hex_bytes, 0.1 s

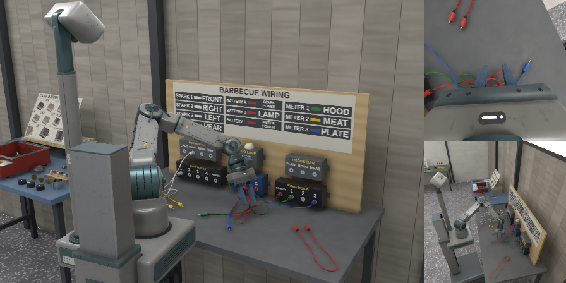R 134 682 1578, 28 88 -38, -82 1 -58, 32. Camera 773, 0 27 96, 100 2 0

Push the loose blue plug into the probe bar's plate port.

7E28D77EC7397FD969B4E
